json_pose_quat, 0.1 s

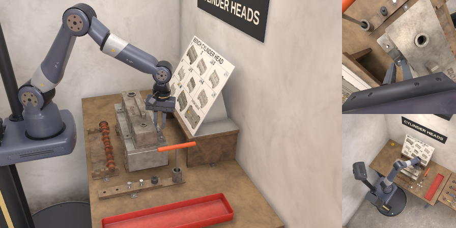R 508 -194 137, -9 0 -100, -93 35 9, 18. Base. Camera 261 -1239 793, 24 84 -49, 96 -28 -1
{"arm": {"position": [0.508, -0.194, 0.137], "rotation": [0.038, 0.569, -0.821, -0.027], "gripper": 0.018}, "base": [0.000, 0.000, 0.000]}

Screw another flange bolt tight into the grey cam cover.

{"arm": {"rotation": [0.031, 0.749, -0.661, -0.035]}}
